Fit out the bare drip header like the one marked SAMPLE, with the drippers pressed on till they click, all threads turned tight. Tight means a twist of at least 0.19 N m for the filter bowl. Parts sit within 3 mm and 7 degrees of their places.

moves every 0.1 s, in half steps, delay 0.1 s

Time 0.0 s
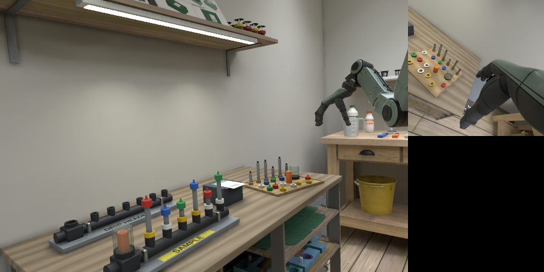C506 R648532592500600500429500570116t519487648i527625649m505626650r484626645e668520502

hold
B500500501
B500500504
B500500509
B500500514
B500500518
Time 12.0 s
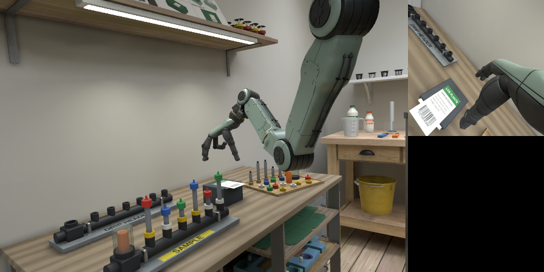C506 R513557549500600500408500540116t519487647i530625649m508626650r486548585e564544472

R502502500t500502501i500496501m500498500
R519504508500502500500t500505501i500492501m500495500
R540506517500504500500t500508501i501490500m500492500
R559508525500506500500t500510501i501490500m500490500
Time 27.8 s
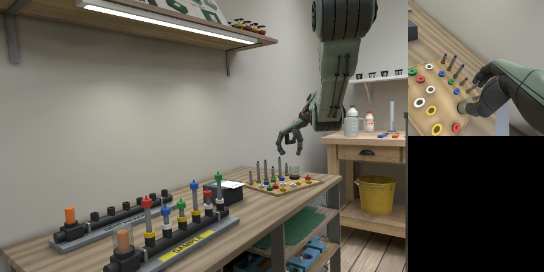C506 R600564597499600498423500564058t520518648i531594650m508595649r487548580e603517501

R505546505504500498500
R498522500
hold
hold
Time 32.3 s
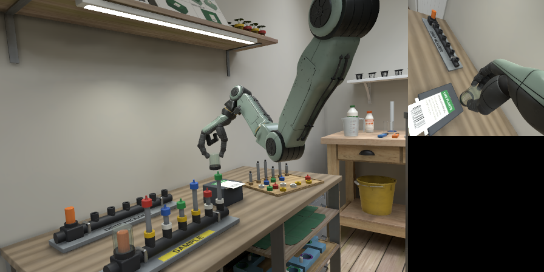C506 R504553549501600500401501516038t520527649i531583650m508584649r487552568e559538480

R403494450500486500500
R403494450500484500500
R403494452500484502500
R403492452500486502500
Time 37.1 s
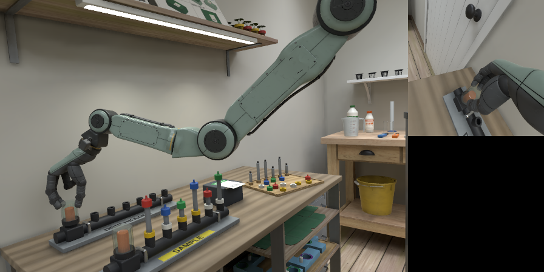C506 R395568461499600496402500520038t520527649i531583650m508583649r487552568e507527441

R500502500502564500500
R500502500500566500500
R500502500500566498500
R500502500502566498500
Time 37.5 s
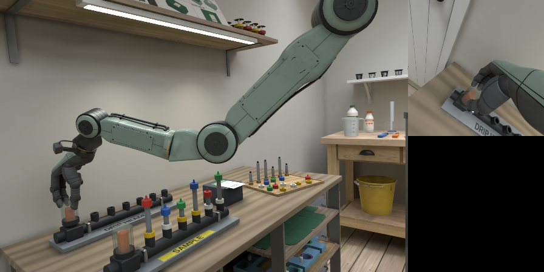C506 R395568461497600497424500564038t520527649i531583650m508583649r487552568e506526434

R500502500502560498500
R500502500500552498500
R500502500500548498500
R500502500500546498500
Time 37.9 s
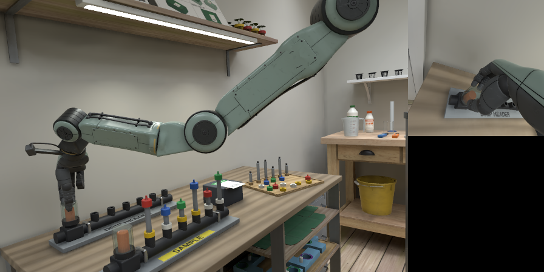C506 R395568461497600498460500592037t520527649i531583650m508583649r487552568e498518429

R500502500500532500500
hold
R500502500500502498500
hold
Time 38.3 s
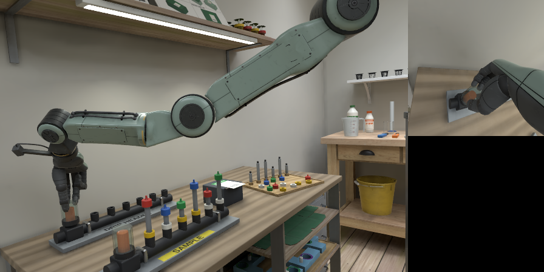C506 R395568461496600499482500598037t519527649i531583650m508583649r487552568e492509427

hold
R502502500500498500500t503518496i499492499m500493498
R502502500500496500500t501508498i500497499m500497499
R500502500500494500500t499500500i500500499m500499500
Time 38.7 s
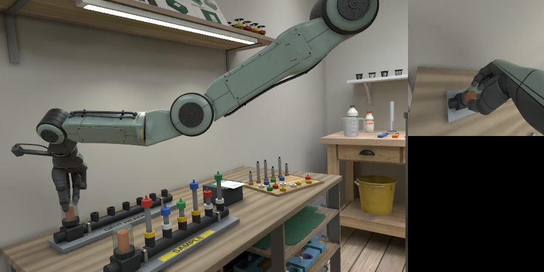C506 R395568461497600500482500598038t520527649i531583650m508583650r487552568e492509427

R500502500500492500500t499499500i500500499m500501500
R500502500500474500500i500501500
R498502500500454498500t499499500m500501500
R498502500500444498500t500498500i500502501m500502500
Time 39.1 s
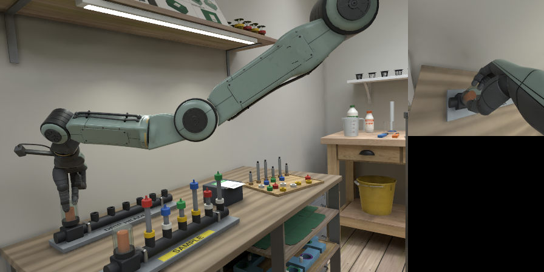C506 R395568461497600499472500596041t520525649i531584649m508585650r487552568e495514428

R498500500500440498500t500495500i500506500m500506500r500499502
R500500502500438498500t500495500m500507500r500498506
R500498500500436500500t500498500m500504500r500499506
R500498500500434500500r500499507
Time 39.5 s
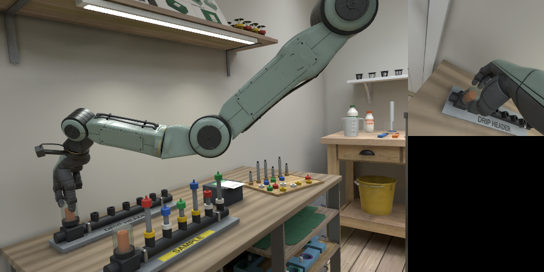C506 R394568461500600500432500574051t520521649i531590650m508591650r487551570e503523431

R500500500500436500500r500499506
R500500502500438500500r500498505
R500500500500438502500
R500500500498436502500
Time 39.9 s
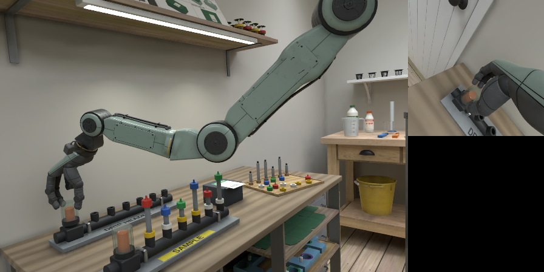C506 R394568461501600501405500532052t520520649i531591650m508592650r487549579e507527437

R500500500498436500500
R500498502498436500500
R500498500498438500500
R500498500498438500500
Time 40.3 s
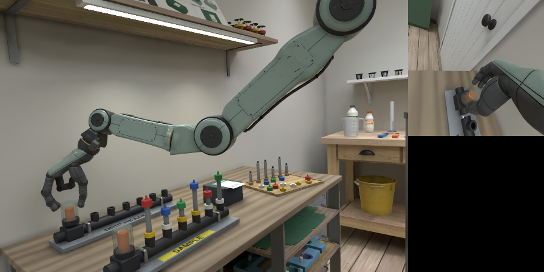C506 R394568461500600501401500483052t520521649i531591650m508592650r487548580e505522445

R500498500498456500500
hold
hold
R502500500500500500500
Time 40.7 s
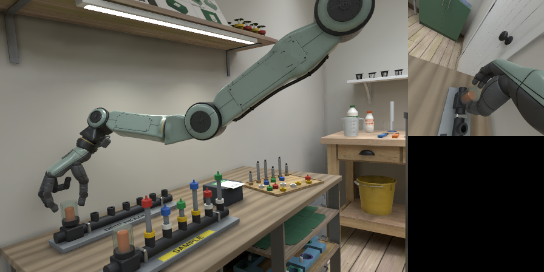C506 R394568461500600500411500454052t520521649i531591650m508592650r487548580e500514450

hold
Rt500501500
Rt500505500i499497500m500496500
R500500498500504500500t500505500i499496500m500495500
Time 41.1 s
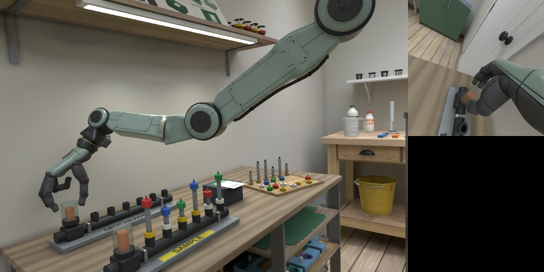C506 R394568461500600500411500454052t520521649i531591650m508592650r487548580e500514450

R500500498500502500500t500505500i500496500m500495500
R500500500500498500500t500499500i500496500m500495500
Ri500496500m500495500
Rt500499500m500495500
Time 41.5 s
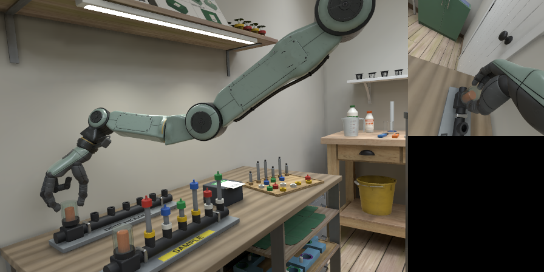C506 R394568461500600501411500454043t519524649i531586650m508586650r487548580e500514450

R500500500500518500500i500496500m500495500
R500500500500544500500m501500500
R502500500500560500500t501507499i500499500m500498499
R502500498500564500500t502514498i499497499m500494498r500500497
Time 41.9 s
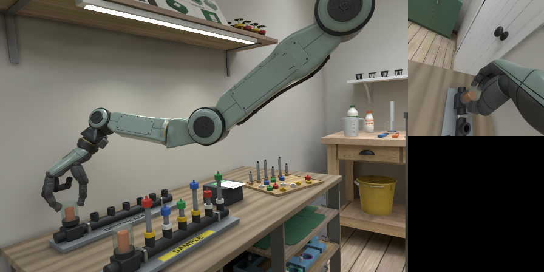C506 R394568461500600500405500469041t519522649i531583650m508582650r487548580e503519448

R500502500500564500500t502520496i499493498m499490496r500500496
R500500498500564500500i499492498m500489496
R500500498502564500500t502520496i499491498m500489496r500500497
R498500498502564498500t502519496r500500497
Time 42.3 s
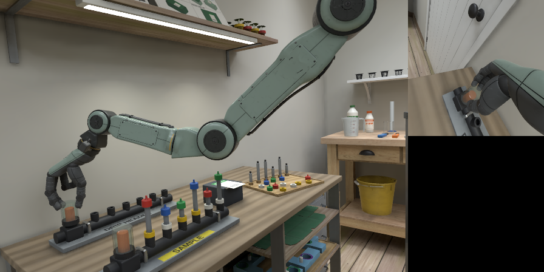C506 R394568461500600499402500518038t519526648i531583649m508582650r487548576e507526440

R500500498502564498500r500500497
R500500498502566500500r500501497
R498500498500566500500r500501497
R498500498500566498500
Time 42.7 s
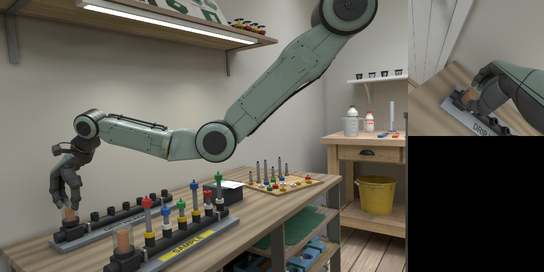C506 R394568461500600500422500563038t519526648i531582649m508582650r487549572e505526433

R498500496502560498500t503519496m499489497r500501497
R498500496502548498500
R498500496500542498500
R498500498500542500500r500502499
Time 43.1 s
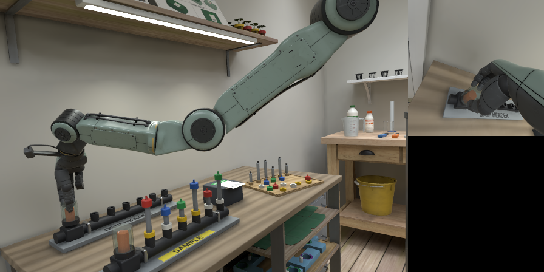C506 R394569461500600500457500590038t519526648i531582649m508582650r487550569e497517428

R498500496500538500500
R498500496500522498500
hold
hold
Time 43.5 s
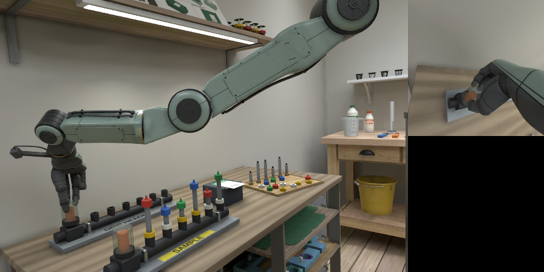C506 R394569461500600500482500598038t519526648i531582649m507582650r487552568e490506427

Rt503514497i499493498m500491497
R498500496498496500500t501505499i500498499m500497499
R498500496498494500500t500499500i500501500m500501500
R498500496500492500500
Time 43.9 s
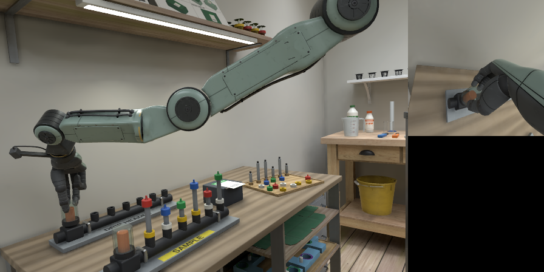C506 R394569461500600500481500598039t519525648i531583649m507583650r487552568e490506427

R498500498500476500500t500499500
R498500498498460498500t500499500i500501500m500501500
R500500498500454500500t500497500i500503500m500502500
R500500498500452500500t500495500i500506500m500508499r500498503
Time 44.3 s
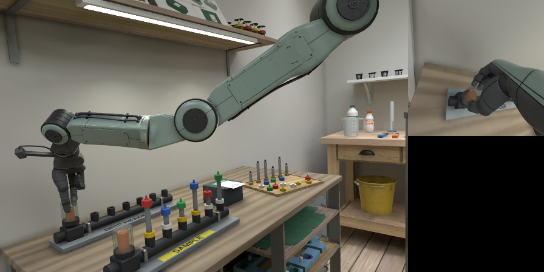C506 R394568461500600500465500594042t519524648i531585650m507585650r487552568e495513428

R500502500500446500500t500497500m501508499r500497507
R500500502500438500500i500504500r500497508
R502502500498436500500m501501500r500499507
R500500502498436502500m500499500r500500505
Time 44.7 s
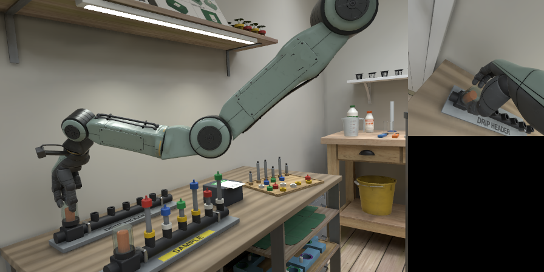C506 R394569461501600501429500571053t519520648i531591650m508593649r487549574e503524431

R500500502498436502500m500498500r500500503
R500500500498436500500
R502502500500438500500r500500501
R500500502500438500500
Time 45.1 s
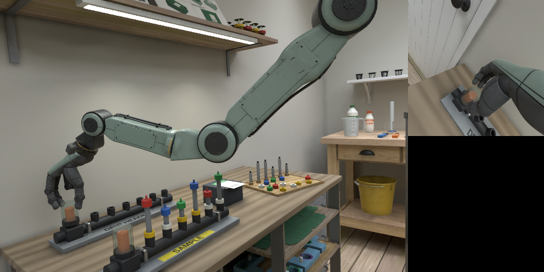C506 R394568461500600501404500529053t519520648i531591650m508592649r487549579e507527438

R500500500498436500500
R500500500496436500500
R502502502498438500500
R500498502498442500500
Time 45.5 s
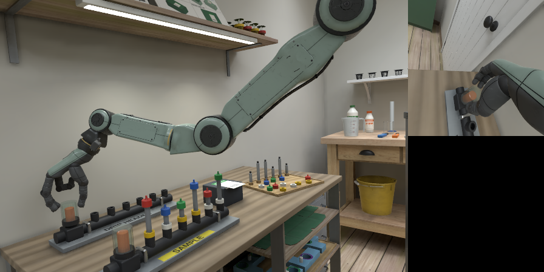C506 R394569461500600501402500480053t519520648i531591650m508591649r487549580e504522445

R500498500498464500500
R500498500498488500500
hold
R502500500
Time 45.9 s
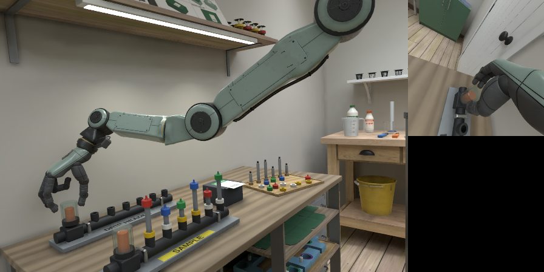C506 R394568461499600500412500453053t519520648i531591650m508591649r487549580e500514450

hold
hold
hold
R500502500
hold
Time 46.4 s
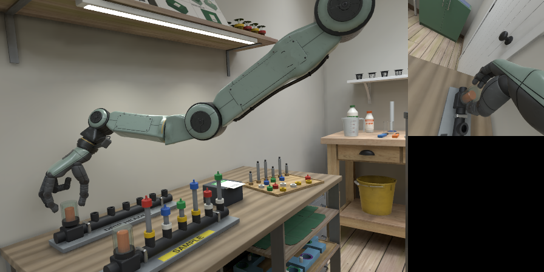C506 R394568461500600500411500454053t519520648i531591650m508591649r487549580e500514450

hold
hold
R500500500500502500500t501503500i500497500m500497500
R500500500500504500500t501505500i500496500m500496500
R500500500500500500500i500496500m500496500
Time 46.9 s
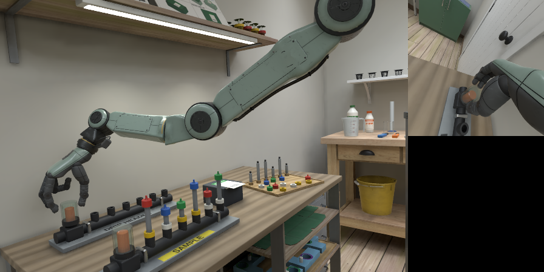C506 R394569461500600500411500454051t519521648i531591650m508591649r487549580e500514450

Rt500504500i500496500m500496500
R500498500500498500500t500499500i500496500m500496500
R500500500500504500500i500496500m500496500
R500500500500526500500i500496500m500496500
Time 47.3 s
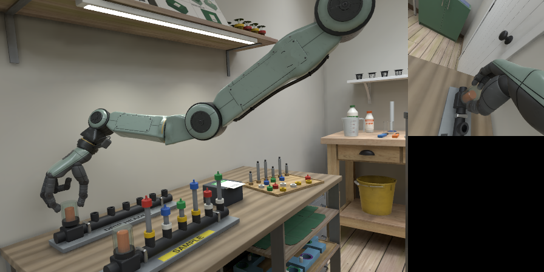C506 R394569461500600500411500454043t520523649i531585650m508585649r487549580e500514450

R500500498500550500500i500501500m500496500
R500500500500560500500t500504500i499500500m500499500
R502500500500564500500t501511498i499496499m500496498r500500498
R502500500502564500500t501518497i499492498m500493497r500500496
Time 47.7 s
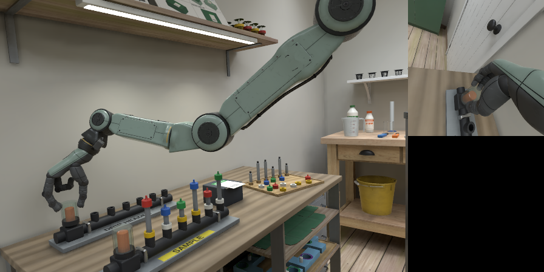C506 R394569461500600500401500484042t519523649i531584650m508583650r487549580e505522445

R500500498502564500500t502518496i499491498m499491497
R498500498502564498500t502518497i499490498m499490497r500500497
R500500500500564498500r500500497
R500500500500566500500m500490497r500500497
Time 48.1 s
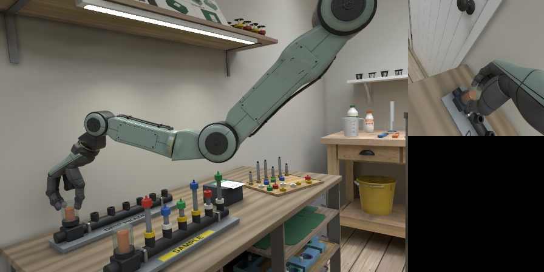C506 R394569461500600500406500533038t519526648i530582649m508583649r487549575e507527438

R500500498502566500500i499491498r500500497
R500500498502566498500r500501497
R500500498502564498500
R498500498502556498500r500501497
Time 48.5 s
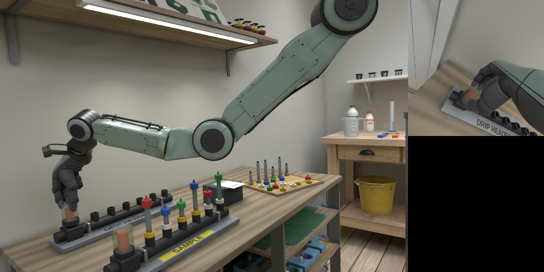C506 R394569461500600500434500575038t519526648i531582650m508583649r487549571e503523431

R500500498500546498500
R500500498500542498500
R498500498500542498500t503518496r500502498
R498500498500534500500
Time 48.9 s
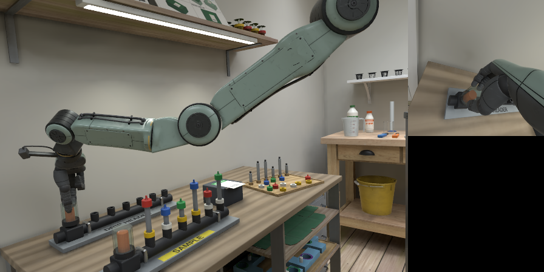C506 R394569461500600500467500594038t519526648i531582650m508583650r487550569e494513428

R500500498500516500500
hold
hold
Rt502511498i499495499m500494498
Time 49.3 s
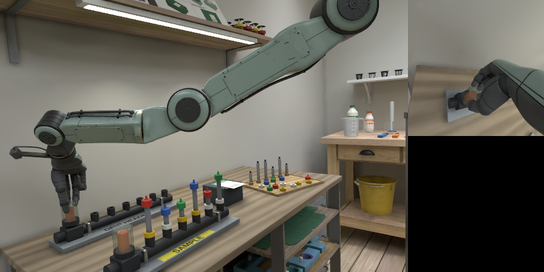C506 R394569461500600500482500598038t518526648i531582650m508583650r487552567e490506427

R498500498500496500500t500502500i500499500m500499500
R498500498500494500500t500499500i500501500m500501500
R500500498500492500500
R500502498500478500500t500499500
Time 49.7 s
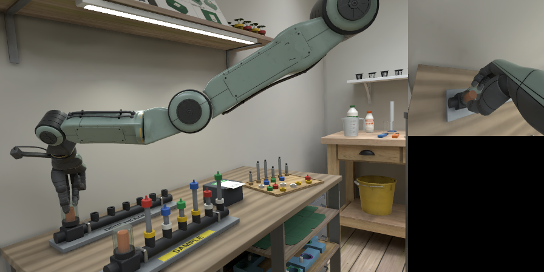C506 R394569461500600500479500598041t518525649i531584650m508584650r487552567e491507427

R498500498500462500500t500499500i500501500m500501500
R500500500500454500500t500496500i500504500m500504500
R500500500500452500500t500495500i500507500m500508500r500498505
R500502500500446500500t501497500r500498506
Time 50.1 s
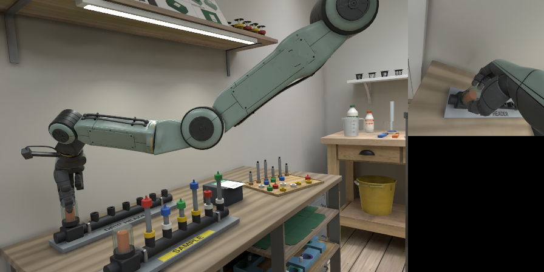C506 R394569461500600501452500588046t518522649i531587650m508588650r487552567e497517428

R500500500498440500500i500503500m500503500r500499506
R502500500498436500500r500499507
R502500502500436500500m500499500r500499506
R500502502500436500500t500501500r500499504
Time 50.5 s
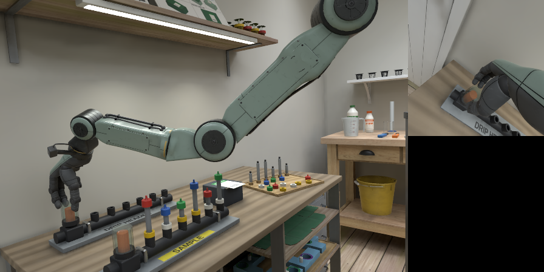C506 R394569461501600501417500556053t519520649i531591650m508592650r487549576e505525433

R500500502498436502500r500499502
R502500502498438502500
R502500502498438500500
R500500500498438500500
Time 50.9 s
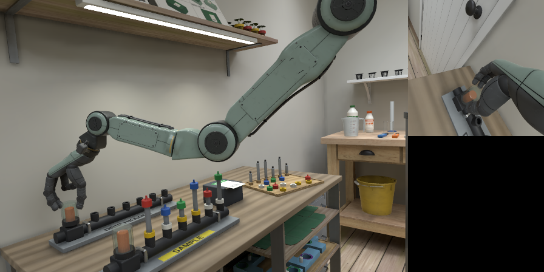C506 R394569461500600501401500511052t519521649i531591650m508592650r487548579e507527440

R500502500498438500500
R500502502498436498500
R500498502498440500500
R502498500498464500500
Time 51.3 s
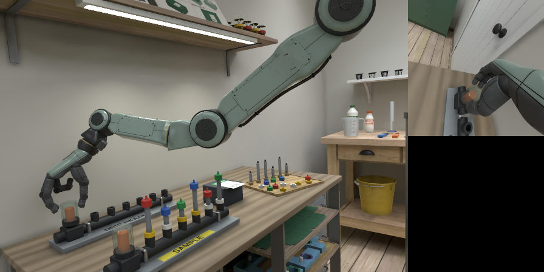C506 R394569461500600501407500463052t519521649i531591650m508592650r487548579e503519447

R502500500
hold
hold
R500500500500502500500t500501500i500498500m500498500
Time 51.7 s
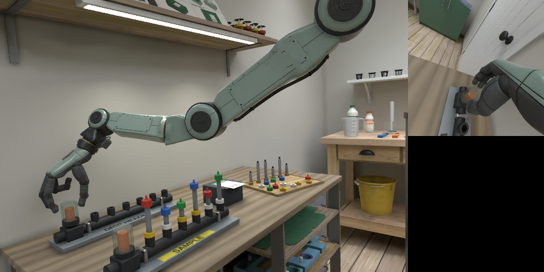C506 R394569461500600500411500454052t519521649i531591650m508592650r487548579e500514450

R500500500500504500500t500505500i500495500m500495500
R500500500500502500500m500495500
R500500500500498500500t500504500i500495500m500495500
Rt500499500i500495500m500495500
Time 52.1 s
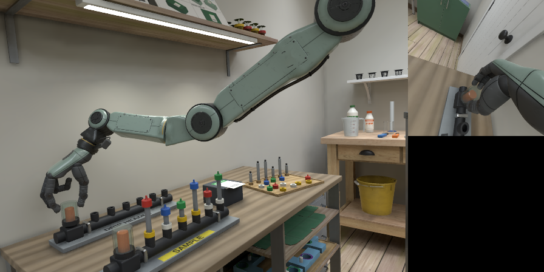C506 R394569461500600500411500455044t519524649i531587650m508587650r487548579e500515450

R500500500500504500500i500495500m500495500
R500500500500526500500i500501500m500495500
R500500500500550500500t500501500i500499500m500499500
R502500500500560500500t501509499i499496499m500497499r500500499
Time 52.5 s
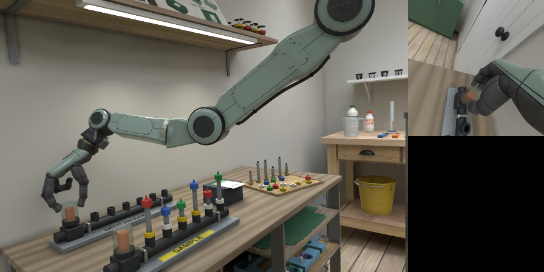C506 R394569461500600500406500467042t519522649i531584650m508582650r487548579e502517449

R502502498500564500500t502517497i499492498m500494497r500500496
R500502500500564500500t503520496i499490498m500490496
R500500498500564500500r500500496
R500500498502564500500t502519496i499490498m500489497r500500497
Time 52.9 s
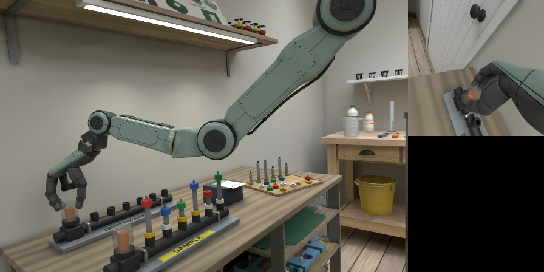C506 R394569461500600499401500515039t519525648i531583650m508583650r487548576e507526441

R500500498502564498500r500500497
R498500498500566498500r500501497
R498500498502566498500
R500500496502566498500t503519496r500501497
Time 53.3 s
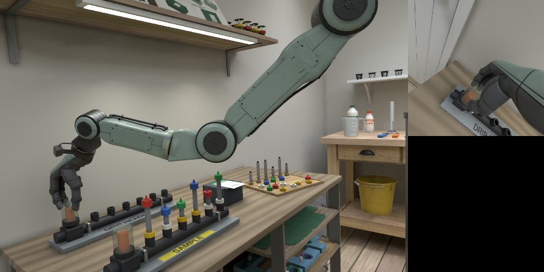C506 R394569461500600499421500561038t518525648i531582650m508582650r487549572e506526434

R500500496500564500500
R498500496500556500500r500501497
R498500496502546498500
R498500496500542498500
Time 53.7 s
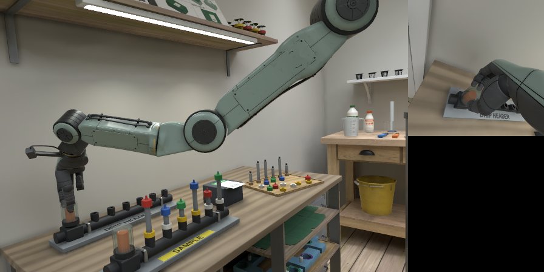C506 R395569461499600500456500590038t518525648i531582650m508582650r487550568e499519429

R498500496500542498500t504519496r499502499
R498500496500534498500
R498500496500518498500
hold
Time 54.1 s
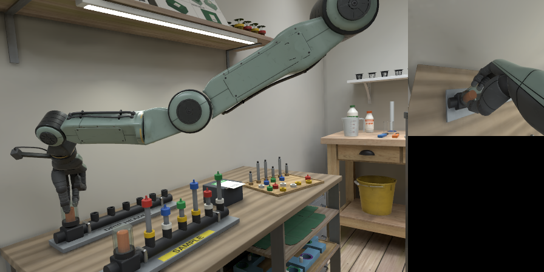C506 R395569461500600500482500598038t518525648i531582650m508582650r486552567e491507427

hold
R498500496498496500500t504516497i499492498m499491497
Rt501507499i500496499m500496499
R498500496500494500500t499500500i500501500m501500500
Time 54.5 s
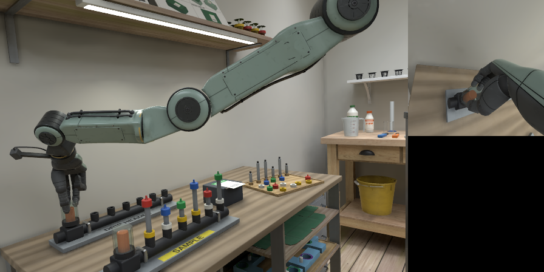C506 R395569461500600500482500598039t519525648i531583650m508583650r486552567e490506427

R498500496500490500500t500499500m500501500
R498500498498476500500t500499500
R498502498498462498500t500499500i499500500m500500499
R500502498500454500500t500498500i500502500m500501500
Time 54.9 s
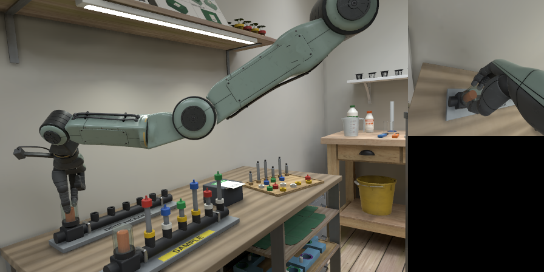C506 R394569461500600500469500595042t518524649i531585650m508585650r486552567e493511427

R500500498500452500500t500494500i500507500m500507500r500499502
R500500498500446500500t501496500m500509500r500499506
R500500500500438500500t501499500m500507499r500499506
R500502502500436500500m500501499r500499506
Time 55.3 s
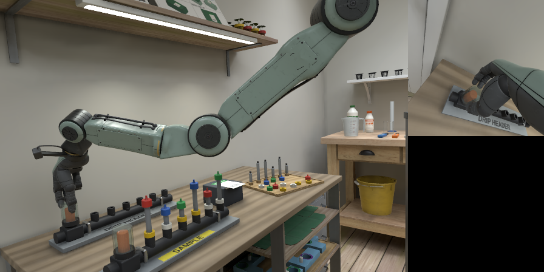C506 R394569461501600501434500575054t519519649i531591650m508593650r486551571e501522430

R500500504498436502500r501499506
R502500502498436502500m500498500r501498505
R500500500498438500500r500498504
R500500500498438500500r500499502
